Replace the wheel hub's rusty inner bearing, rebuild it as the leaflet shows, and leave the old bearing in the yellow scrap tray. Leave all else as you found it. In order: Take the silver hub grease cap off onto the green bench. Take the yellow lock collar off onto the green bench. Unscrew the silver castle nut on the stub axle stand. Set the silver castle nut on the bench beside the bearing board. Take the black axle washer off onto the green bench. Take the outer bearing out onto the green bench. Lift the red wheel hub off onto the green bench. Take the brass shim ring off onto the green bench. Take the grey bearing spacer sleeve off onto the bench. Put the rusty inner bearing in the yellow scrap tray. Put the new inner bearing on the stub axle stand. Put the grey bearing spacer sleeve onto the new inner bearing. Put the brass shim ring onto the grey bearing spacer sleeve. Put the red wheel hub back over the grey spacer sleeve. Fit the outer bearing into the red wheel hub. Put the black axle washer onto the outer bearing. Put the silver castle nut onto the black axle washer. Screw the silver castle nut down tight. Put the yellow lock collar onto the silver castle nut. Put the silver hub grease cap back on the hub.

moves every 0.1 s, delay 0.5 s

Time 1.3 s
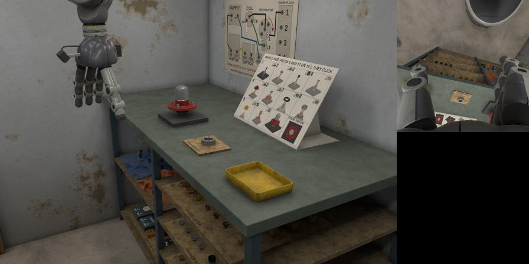C520 R434562485500600500434500575152t500408676i530590678m500590678r470590678e341460477

hold
B503500499
B512500496
B524500492
B536500489
B546499485
B553499482
B559499482
B563499481
B564499480
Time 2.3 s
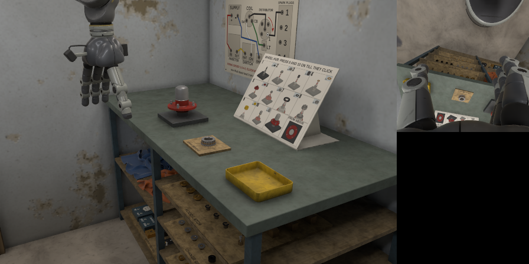C520 R440562487501600500435500576152t500408676i530590678m500590678r470590678e345460480

B562499480
B558499481
B553499483
B545499486
B534500490
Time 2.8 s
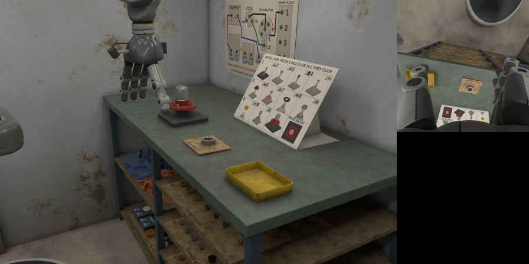C520 R466562498500600500441500581152t500408676i530590678m500590678r470590678e369460495

B523500494
B512500496
hold
hold
hold
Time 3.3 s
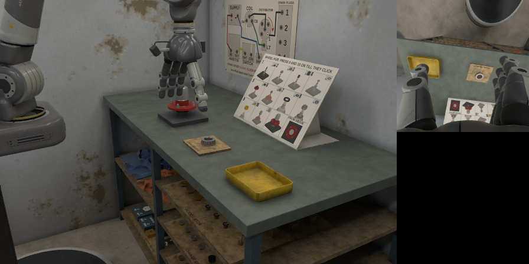C520 R491562506500600500446500584152t500408676i530590678m500590678r470590678e398460511

hold
hold
hold
Ri500501500r500501500
Ri500508497r500508497
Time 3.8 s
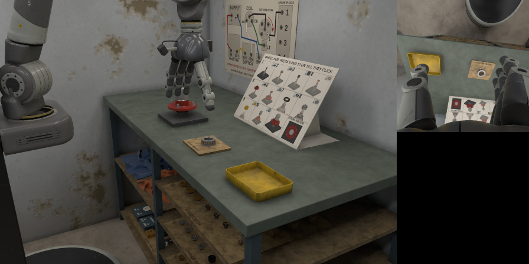C520 R493562506500600500447500585152t500408676i530590678m500590678r470590678e400460513

Ri500517491r500517491
Ri500528483r500528483
Ri500523485r500523485
Ri500517488r500517488
Ri500508493r500508493
hold
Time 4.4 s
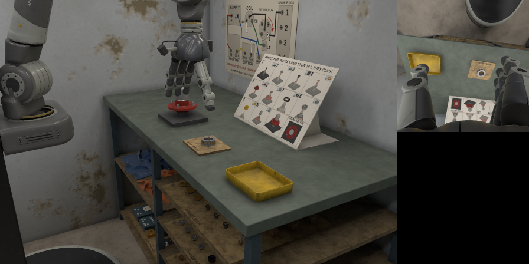C520 R493562506500600500447500585152t500408676i530598675m500590678r470598675e400460513

Ri500502498
R500498504t500506500m500494500
R498492515t500512500m500488500
R497487528t500511500m500489500
R495488540500501500500t500510499m500490499
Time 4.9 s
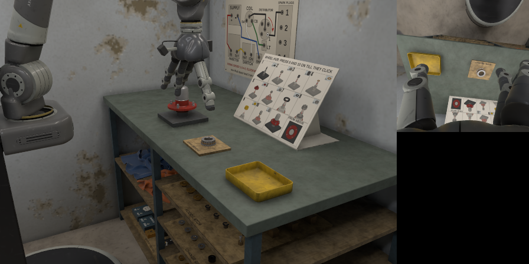C520 R493562506500600500447500585152t500407676i530624658m500590678r470624658e400460513

R495493547t500508499m500490499
R494496550t500507500m500489500
R494498551t500506500m500488500
R494500551500501500500t500507500m500488500
R495501550t500507500m500488500
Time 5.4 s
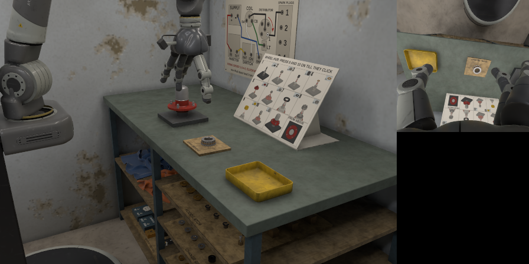C520 R492558517501600500448500585133t500420676i530624657m500576678r470624657e398459515

R495501550t500508500m500488500
R494502550t500508499m500488500
R494503551t500509500m500495500
R495504550501501500500t500510500m500496500
R495504551t500510500
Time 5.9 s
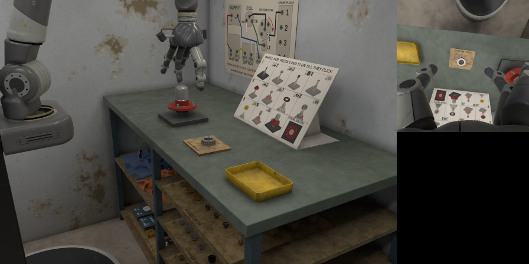C520 R489557545500600500449501586105t500430676i530624657m500558678r470624657e397459520

R494505550t500510500m500498500
R494506550500500500500t500504500m500498500
R494506550t500511499i500497503m500478496r500497503
R495507550501501500500t500504500i500501500m500499500r500501500
R495508550t500503500
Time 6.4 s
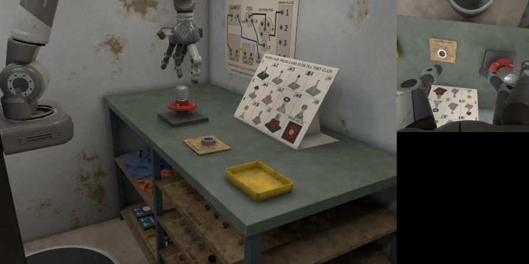C520 R486559573500600500450500586082t500442676i530624657m500548678r470624657e403461527

R495510549i500501499r500501499
R494512547
R495513540m500502500r500502498
R496513532500501499500i500502498
R498512520
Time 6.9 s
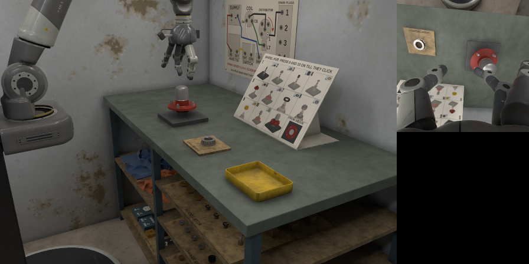C520 R483562598500600500451500587064t500451676i530625657m500539677r470625657e409466536

R499510510501500500500
hold
R500501500
R500500500
hold
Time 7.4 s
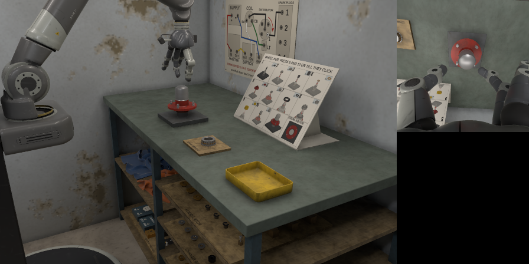C520 R480569621500600499452501588072t500451676i530623659m500546678r470623659e417474550

hold
R497509501t500502500i500502498m500498500r500502498
R495518502t500503500m500495500
R497527501500501500500t500511499i500499501m500484498r500499501
R499529500t500505499i500502498m500493499r500502498
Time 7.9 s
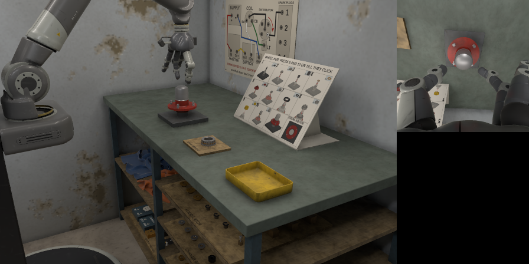C520 R480571622500600500451500587072t500451676i530623659m500546678r470623659e418475550

R500525500t500499500i500504497m500504500r500503497
R500517500m500509501
R499509500t500496501m500507501r500504496
Rt500498500i500501499
Rm500501500
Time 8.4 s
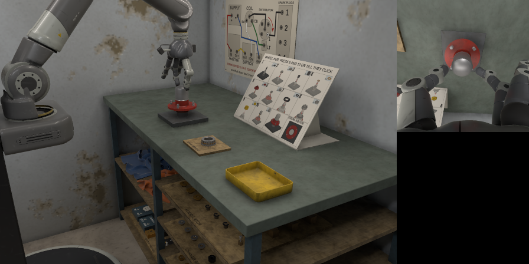C520 R479581622500600500452500588055t500458675i530621660m500536677r470622660e419477552

Rr500505496
Rt500504500m500496500r500503497
Rt500505500m500495500
Rt500505500m500495500
Rt500505500m500495500
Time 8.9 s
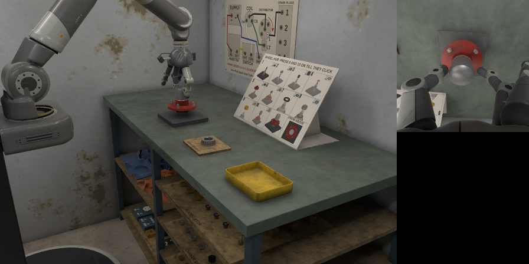C520 R478586622500600500452500588068t500454676i530625657m500545678r470622660e421478552

Rt500501500m500495500
Rt500499500m500495500
R500500500t500499500m500495500
Rm500495500
Rt500510498i500499501m500488497r500499501
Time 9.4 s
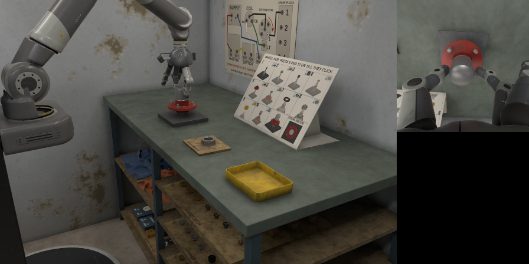C520 R478586622500600500452500588058t500458676i530625657m500539678r470624657e421478552

Rt500528493i500494505m500463486r500494505
Rt500543484i500493506m500443469r500493506
Rt500545481i500492506m500438463r500492506
Rt500546480i500492506m500437462r500492506
Ri500492506r500492506
Rt500545481i500492505r500492505
Ri500492505r500492505
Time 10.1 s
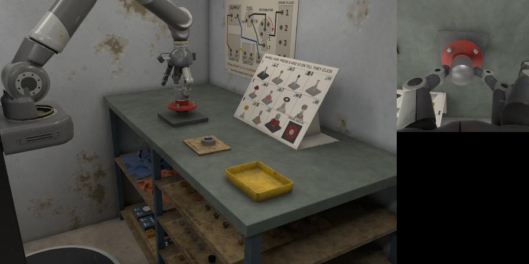C520 R478586622500600500452500588051t500459676i530623658m500534678r470623658e421478552

Ri500492505r500492505
Ri500492505r500492505
Ri500492505r500492504
Ri500494503r500493503
R499496500r500494502
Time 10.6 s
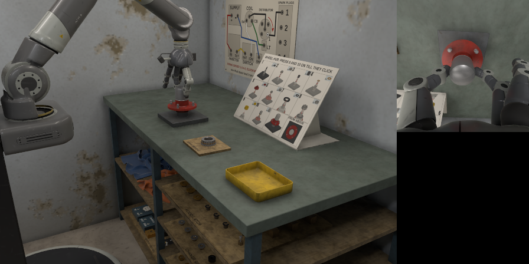C520 R479586622500600500452500588049t500461675i530609669m500534677r470609669e421478552

R499494500
R500491500i500498501r500498501
R500487500
R500482500
R500479500
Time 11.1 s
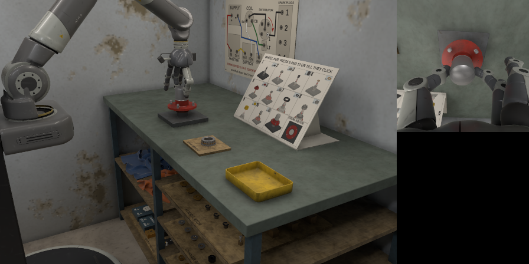C520 R479586622500600500452500588049t500461675i530599675m500534677r470598675e421478552

R497468503
R492462509
R483473522
R474492534
R470506539
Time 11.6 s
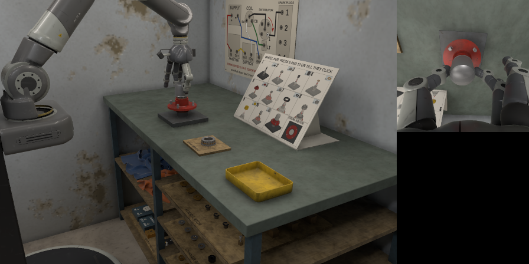C520 R479580622500600500452500588049t500461675i530596676m500534677r470594676e419476551

R470513539
R471518536
R472524535
R474528533
R477531530
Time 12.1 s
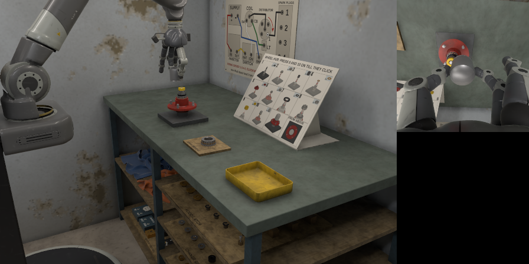C520 R471568631500600500452500588049t500461675i530596676m500534677r470594676e415475554

R479535526
R482539523
R486542518
R491542512
R495535506
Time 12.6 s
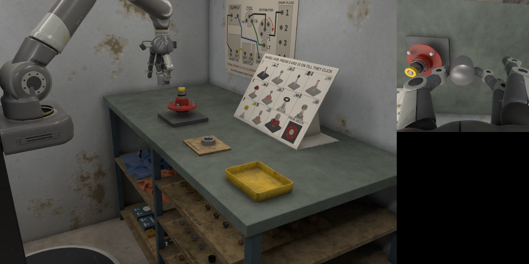C520 R454581653500600499452500588049t500462675i530596676m500534677r470594676e414484569

R498526502
R500516500
R501509499
R501504500
R500501500
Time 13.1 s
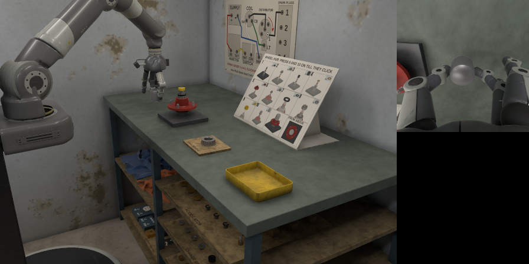C520 R447601663500600499452501588049t500462675i530596676m500534677r470594676e415492578

hold
hold
Rt500537488i500501499m500443473r500502499
Rt500519499i500509495m500466490r500510495
Rt500487508i500517490m500507507r500520489
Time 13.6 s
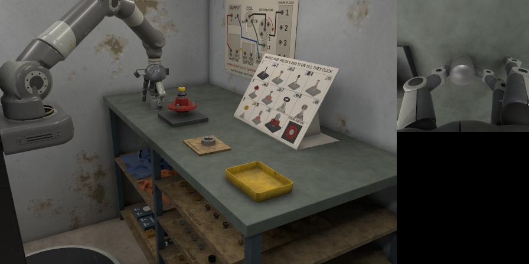C520 R446609663500600500452500588049t500461675i530596676m500534677r470594676e416496580

Rt500456504i500521487m500546504r500518490
R500503499t500450498i500516489m500549501r500519487
Rt500460494i500513490m500544494r500513490
Rt500481495i500509493m500522494
Rt500491497
R500500500500501500500t500495498
R500494500t500506498m500493499r500501499
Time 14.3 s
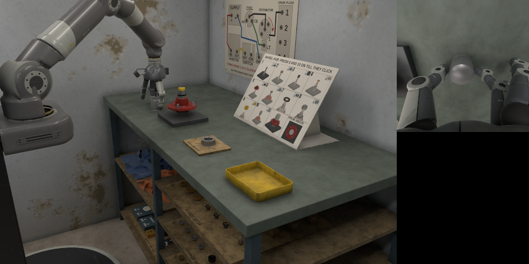C520 R446609663500600500452500588075t500448682i530611667m500546684r470611667e416496580

R500484500t500510499m500488499
R501470499t500510499m500489499
R501458498t500509499m500489499
R505453493t500508500m500488500
R511455486t500507500m500488500
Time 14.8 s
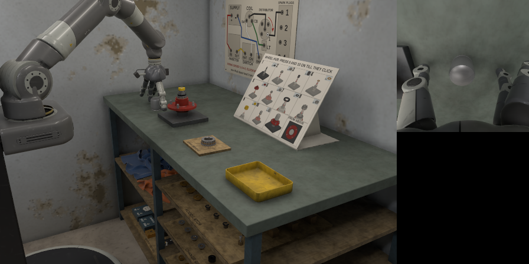C520 R446609663500600500453500588152t500409677i530625657m500590679r470624658e416495580

R519461477t500507500m500487500
R524467469t500507500m500487500
R527474465t500507499m500487500
R529480462t500508499m500487500
R531486461499500500500t500509500m500488496
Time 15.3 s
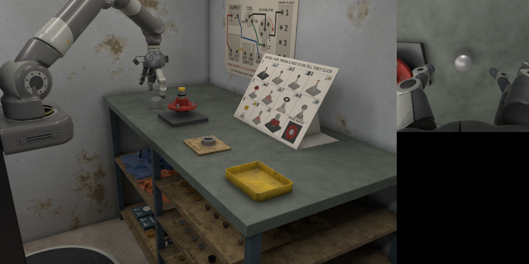C520 R448589661500600501453499588122t500424676i530625657m500570678r470625657e413486573

R532490460t500509500m500488490
R531495460t500510500m500486483
R531500459t500510500m500488487
R526510467t500510500m500489492
R516524480t500511494m500497498
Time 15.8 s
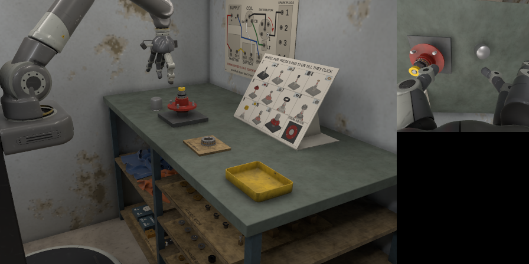C520 R460575645500600501453499588095t500433676i530625657m500552678r470625657e414479562

R507530491t500512490m500496500
R502524497t500512485m500498500
R500513499t500513487
R499505500t500510491
Rt500506498m500499500
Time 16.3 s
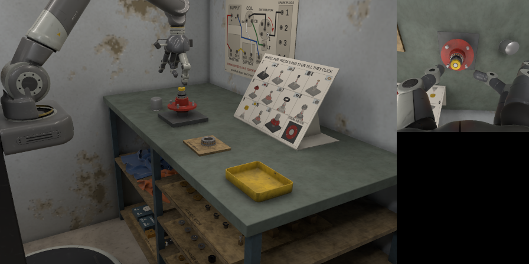C520 R477574624500600501453499588061t500446676i530625657m500531661r470625657e417475551

Rt500501503i500498502m500488495r500497503
Rt500494504i500499500m500500499r500499500
Rt500503499m500501500
Rt500508497i500501499m500498502r500501499
Rt500501497m500497501
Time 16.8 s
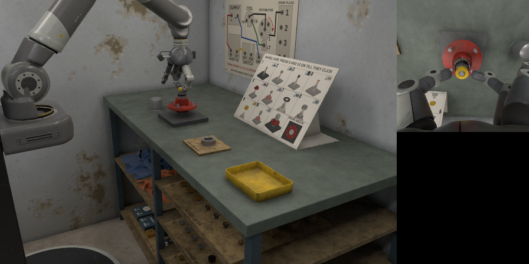C520 R478585622500600500453500588038t500466659i530625657m500528660r470625657e420477552

Rt500506499m500496501
Rt500505500m500496501
Rt500505500m500495500
Rt500500499m500499499
Rt500509495i500500499m500484491r500500499
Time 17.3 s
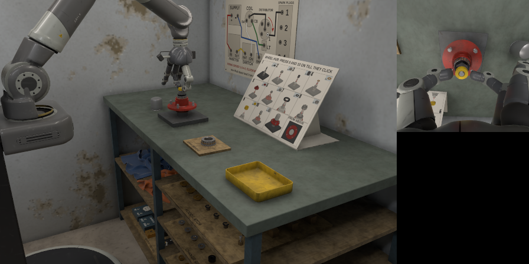C520 R478584622500600500453500588029t500471659i530621661m500523660r470621661e420477552

Rt500519488i500497502m500470479r500497503
Rt500526484i500494505m500462470r500494505
Ri500494505m500463471r500493506
Rt500527484i500495504m500461470r500492506
Ri500496503r500493505
